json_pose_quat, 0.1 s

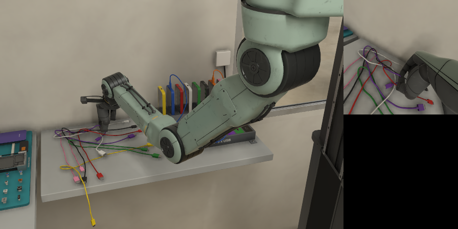R 514 -602 874, 12 3 -99, 22 -98 0, 0, tips 22 49 128, 26 60 129, 8 52 77, -13 50 69. Camera 285 672 1612, -2 -88 -47, -100 2 -1
{"arm": {"position": [0.514, -0.602, 0.874], "rotation": [0.009, -0.992, -0.108, -0.062], "gripper": 0.000, "thumb": [0.022, 0.049, 0.128], "index": [0.026, 0.060, 0.129], "middle": [0.008, 0.052, 0.077], "ring": [-0.013, 0.050, 0.069]}}

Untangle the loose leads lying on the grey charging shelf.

{"arm": {"rotation": [0.009, -0.991, -0.117, -0.061], "thumb": [0.028, 0.077, 0.107], "index": [0.031, 0.035, 0.108], "middle": [0.008, 0.054, 0.076], "ring": [-0.013, 0.051, 0.068]}}
